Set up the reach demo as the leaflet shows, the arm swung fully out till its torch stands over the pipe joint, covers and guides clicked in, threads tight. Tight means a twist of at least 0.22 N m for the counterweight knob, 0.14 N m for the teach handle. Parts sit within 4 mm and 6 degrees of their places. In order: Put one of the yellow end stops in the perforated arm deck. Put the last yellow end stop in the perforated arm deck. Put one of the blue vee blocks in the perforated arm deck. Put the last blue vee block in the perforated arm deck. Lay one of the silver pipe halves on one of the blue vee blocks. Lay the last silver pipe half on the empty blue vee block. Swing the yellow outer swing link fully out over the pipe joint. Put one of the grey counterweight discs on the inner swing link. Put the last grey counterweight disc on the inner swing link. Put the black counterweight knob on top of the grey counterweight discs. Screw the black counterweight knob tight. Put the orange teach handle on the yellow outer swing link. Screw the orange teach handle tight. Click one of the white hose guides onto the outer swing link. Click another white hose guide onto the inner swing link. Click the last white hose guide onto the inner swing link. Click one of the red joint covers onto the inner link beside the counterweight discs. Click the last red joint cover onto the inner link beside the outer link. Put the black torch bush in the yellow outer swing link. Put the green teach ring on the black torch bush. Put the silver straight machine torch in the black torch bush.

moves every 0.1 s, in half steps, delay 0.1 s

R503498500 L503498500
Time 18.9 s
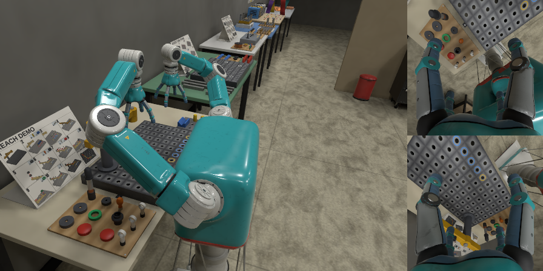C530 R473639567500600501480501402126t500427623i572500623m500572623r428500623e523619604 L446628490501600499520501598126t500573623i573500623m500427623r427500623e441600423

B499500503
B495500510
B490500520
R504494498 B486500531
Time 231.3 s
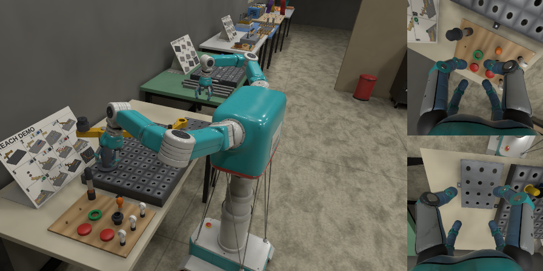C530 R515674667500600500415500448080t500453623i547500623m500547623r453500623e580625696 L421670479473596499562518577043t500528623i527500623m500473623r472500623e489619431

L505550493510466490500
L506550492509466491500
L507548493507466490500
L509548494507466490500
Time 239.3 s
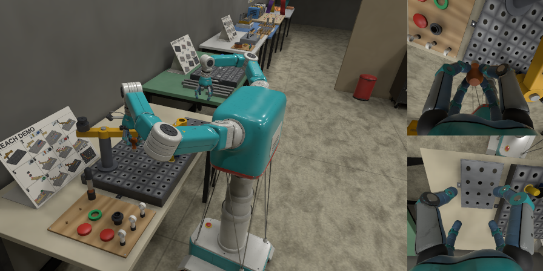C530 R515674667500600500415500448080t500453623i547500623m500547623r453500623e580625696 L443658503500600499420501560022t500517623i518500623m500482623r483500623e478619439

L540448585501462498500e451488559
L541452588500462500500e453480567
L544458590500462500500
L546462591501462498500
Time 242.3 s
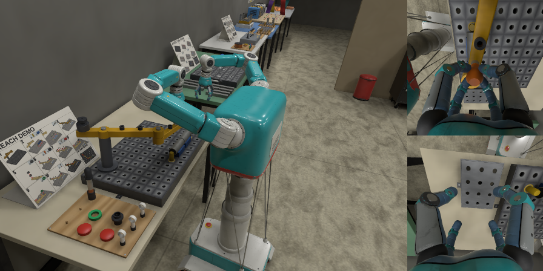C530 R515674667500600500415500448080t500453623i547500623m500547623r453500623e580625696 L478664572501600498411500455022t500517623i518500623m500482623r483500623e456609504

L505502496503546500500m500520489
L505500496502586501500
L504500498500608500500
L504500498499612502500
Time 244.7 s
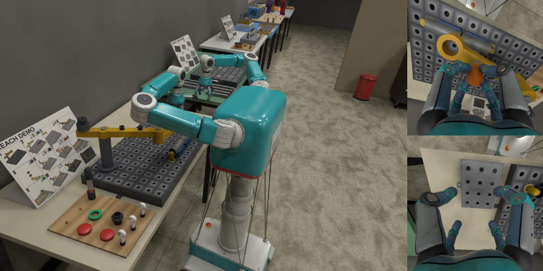C530 R515674667500600500415500448080t500453623i547500623m500547623r453500623e580625696 L478664572501600500568499426022t500517623i518500622m500482623r483500623e451624506

L506500499499614502500e501492498
L506498499499606502500
L506498499500568500500
hold
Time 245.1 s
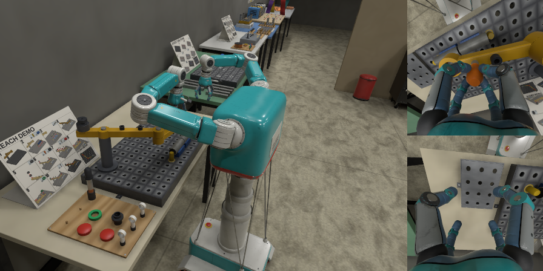C530 R515674667500600500415500448080t500453623i547500623m500547623r453500623e580625696 L478664572500600500494500400022t500517623i518500622m500482623r483500623e451625506

hold
hold
Lt500492496i489500495m500510495r510500495
L506496499500494500500t500500501i499500500m500501500r501500500
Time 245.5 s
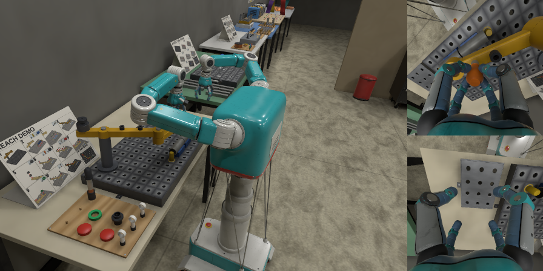C530 R515674667500600500415500448080t500453623i547500623m500547623r453500623e580625696 L478664572501600500483500401022t500517623i518500622m500482623r483500623e451626506

L506496499500456500500t500501500i501500500m500499500r499500500
L504496498498414499500t500502500i503500500m500498500r498500500
L504498498498392499500t500503499i504500499m500497499r497500499e505476493
L503498500500388500500t500506499i506500500m500494499r495500499
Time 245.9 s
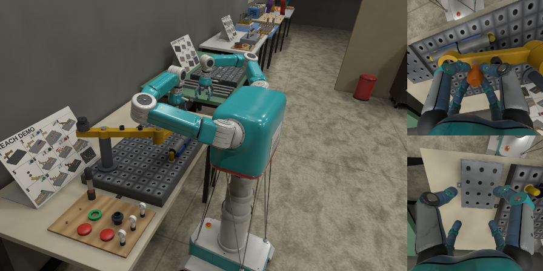C530 R515674667500600500415500448080t500453623i547500623m500547623r453500623e580625696 L478664572501600500525499403027t500520623i520500623m500480623r479500624e452624506

L501496498500390500500t500505500i504500501m500494500r494500500
L501496498501390498500i503500501m500496501r496500501
L501496498501388498500e507472490
L501496498500388500500
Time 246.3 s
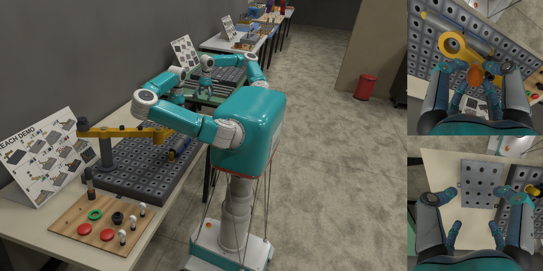C530 R515674667500600500415500448080t500453623i547500623m500547623r453500623e580625696 L478665572501600500588499452038t500525623i525500623m500474623r474500623e453620505

L503494500500390500500
L503496500500390500500
L500496500500390500500
L500496500501390498500
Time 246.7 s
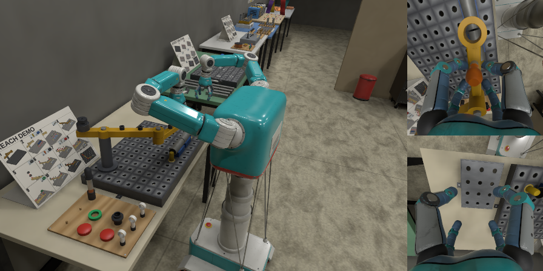C530 R515674667500600500415500448080t500453623i547500623m500547623r453500623e580625696 L478664572500600500595500532038t500525623i525500623m500474623r474500624e454614504

L501496498501388498500e511474495
L503496500500388497500
L503496500498390499500
L501496498500390500500e512472496
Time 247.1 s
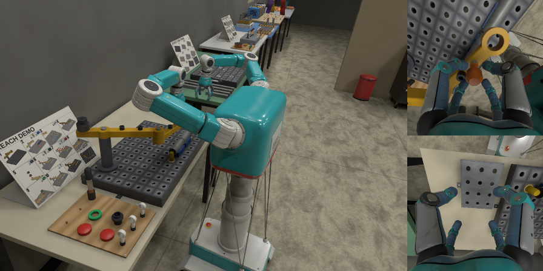C530 R515674667500600500415500448080t500453623i547500623m500547623r453500623e580625696 L479664572501600500541500591038t500525623i525500623m500474623r474500624e456609503

L501498498500390500500
L501496498500390500500
L503496500498390499500e516472499
L502496501500388500500
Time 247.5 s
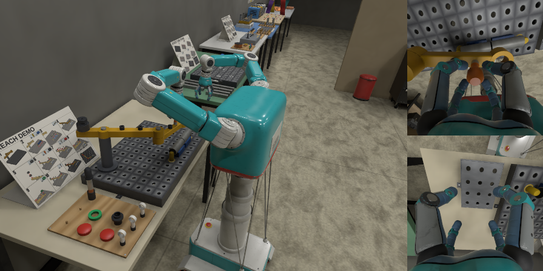C530 R515674667500600500415500448080t500453623i547500623m500547623r453500623e580625696 L478664572501600500462500593038t500525623i525500623m500474623r474500624e459604502

L501496498500388500500
L501496498501390498500
L503496500501390498500e519470501
L503496500498390499500
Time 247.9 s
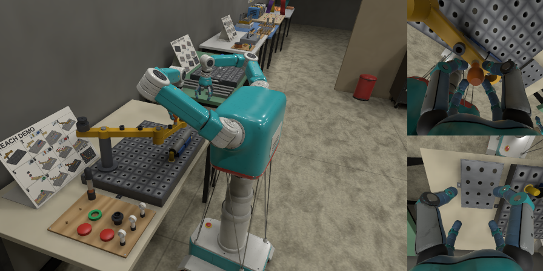C530 R515674667500600500415500448080t500453623i547500623m500547623r453500623e580625696 L478664572501600500406501535038t500525623i525500623m500474623r474500624e462598502

L503496500498390499500
L500496500500390500500
L500496500500388500500e527468504
L501496498498396499500
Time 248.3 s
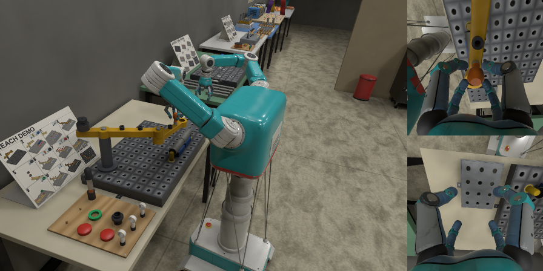C530 R515674667500600500415500448080t500453623i547500623m500547623r453500623e580625696 L478664572501600500410500455038t500525623i525500623m500474623r474500624e466592503

L503496500500436500500
L501496498500476500500
L501498498
hold
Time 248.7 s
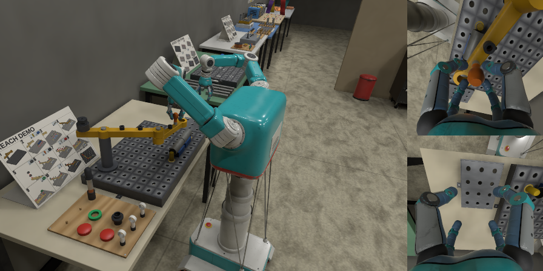C530 R515674667500600500415500448080t500453623i547500623m500547623r453500623e580625696 L478664572501600500435500424038t500525623i525500623m500474623r474500624e470588503

hold
hold
Lt500495500i495500500m500506499r506500499
hold
Lt500495500i495500500m500505500r506500500
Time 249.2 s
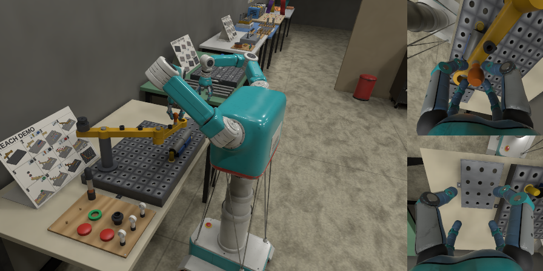C530 R515674667500600500415500448080t500453623i547500623m500547623r453500623e580625696 L478664572501600500435500424033t500523623i523500623m500476623r476500623e470588504

Lt500495500i495500500m500504500r505500500
Lt500501500i495500500m500504500r505500500
Lt500501500i495500500m500505500r500500499
L503496500500524500500i499500499m500505500r500500499
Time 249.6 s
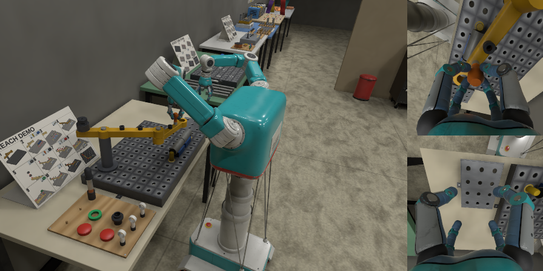C530 R515674667500600500415500448080t500453623i547500623m500547623r453500623e580625696 L478664572501600500435500424027t500521623i519500624m500481623r480500624e470588504

L501496498502566501500t500496498i495500497m500504498r507500497
L501498498502596501500t500491497i489500495m500510495r514500495
L501498498500606500500t500488495i484500492m500514492r518500492
L501496498500606500500
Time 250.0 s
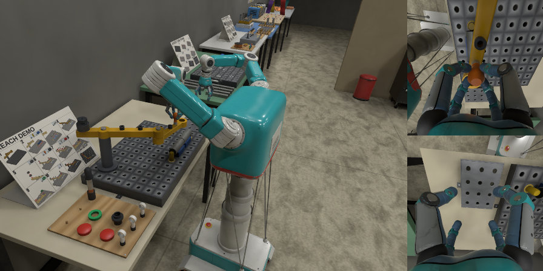C530 R515674667500600500415500448080t500453623i547500623m500547623r453500623e580625696 L479664572501600500406501466023t500520623i517500623m500483623r481500623e467591503

L501496498502606501500e482522497
L503496500502608501500
L502496501500608503500i485500493
L502496501500608500500t500489495i484500492m500514493r517500492
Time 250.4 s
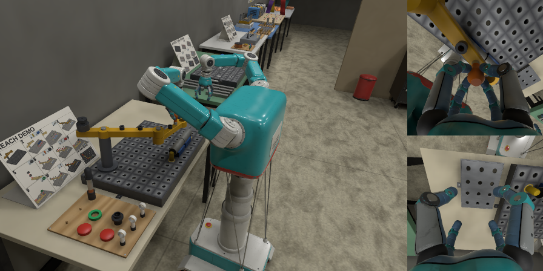C530 R515674667500600500415500448080t500453623i547500623m500547623r453500623e580625696 L478665572501600500410501543023t500519623i517500623m500483622r481500623e463597502

L502496501500608500500t500487494i482500491m500516492r519500491
L504496501502606501500t500486493i480500489m500518490r521500489
L504496501502606501500i479500488m500519489r522500488e490520500
L504496501500608500500t500485493
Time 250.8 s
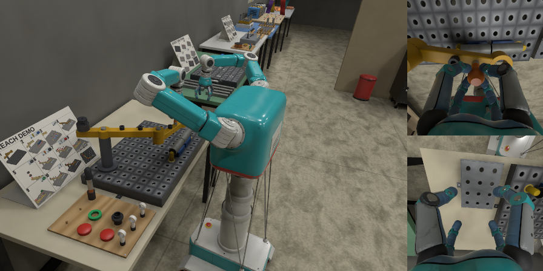C530 R515674667500600500415500448080t500453623i547500623m500547623r453500623e580625696 L478665572501600500467500594022t500519623i517500623m500484622r482500623e459603502

L504494501500608500500
L504496501502608501500
L506496499502608501500
L506494499502608501500e494518505
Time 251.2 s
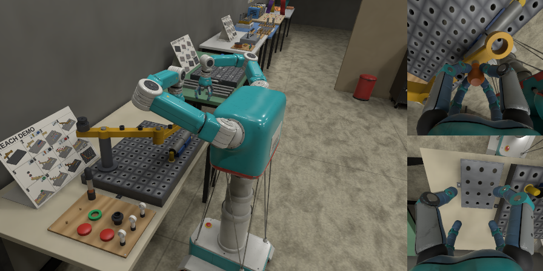C530 R515674667500600500415500448080t500453623i547500623m500547623r453500623e580625696 L478665572501600500545499589022t500519623i517500623m500484622r482500623e456609502

L507496500500608500500
L507496500500608500500
L506494499500608500500
L507494497502608501500i479499489m501519490
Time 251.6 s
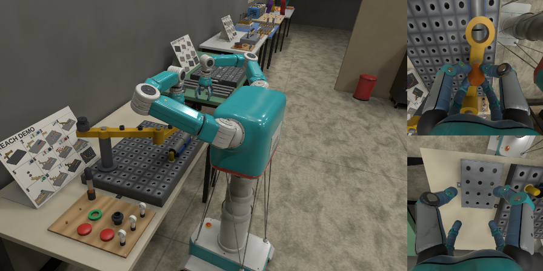C530 R515674667500600500415500448080t500453623i547500623m500547623r453500623e580625696 L478665572501600500595499531022t500519623i517500623m500483622r482500623e454614503

L507496497502608501500i479499489m501519490e495518504
L507496497500608503500i479499489m501519490
L507494497499608502500i479499488m502519489r522499488
L505496496500608500500i479499488m502519489r522499488
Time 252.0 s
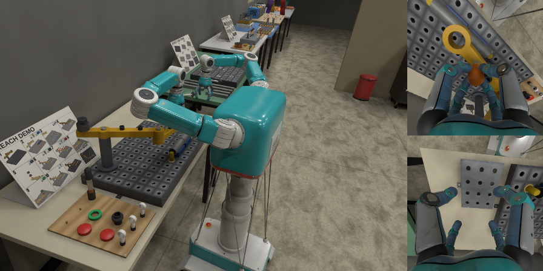C530 R515674667500600500415500448080t500453623i547500623m500547623r453500623e580625696 L478665572500600500589500453022t500519623i517500623m500483623r482500623e453618504

L505496496500608500500i479499488m502519489r522499488
L505494496499608502500i479499488m502519489r522499488e495518504
L505494496499606502500i479499488m502519489r522499488
L505496496500584500500i479499488m502519489r522499488
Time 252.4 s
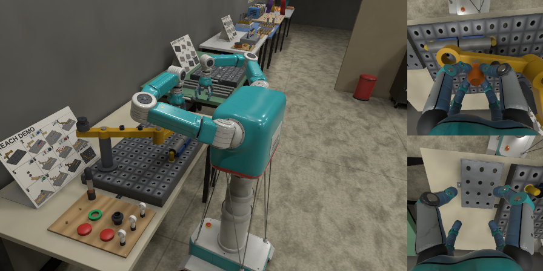C530 R515674667500600500415500448080t500453623i547500623m500547623r453500623e580625696 L478665572501600500529500404022t500519623i517500623m500483623r482500623e452623506

L503496495500542500500i479499488m502519489r522499488
Li479499488m502519489r522499488
Li479498488m502519489r522498488
Li479498489m502519489r522498488
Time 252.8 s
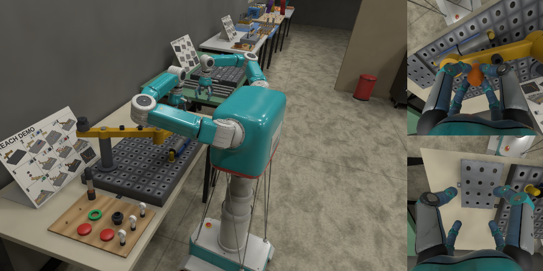C530 R515674667500600500415500448080t500453623i547500623m500547623r453500623e580625696 L478665572501600500501500400022t500519623i517500623m500483623r482500623e451626506

Lt500493496i489499495m501510495r512499495
Lt500501500i499500500m500501500r501500500
L502496497500476500500t500502500i501500500m500499500r499500500
L502498497500434500500t500502500i503500500m500498500r498500500e503482492
L502498497500402500500t500503500i503500500m500497500r497500500
L502496497498394499500t500505500i507500499m500494499r495500499
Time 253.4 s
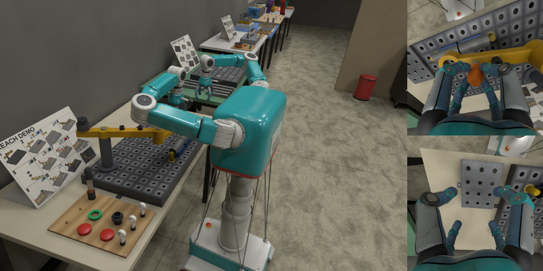C530 R515674667500600500415500448080t500453623i547500623m500547623r453500623e580625696 L478665572501600500522500403027t500521623i519500623m500481623r479500624e452624506

L503496500498394499500t500504500i506500500m500494500
L501496498500392500500r497500500
L503496500501392498500m500498500e506476492
L503496500501392498500
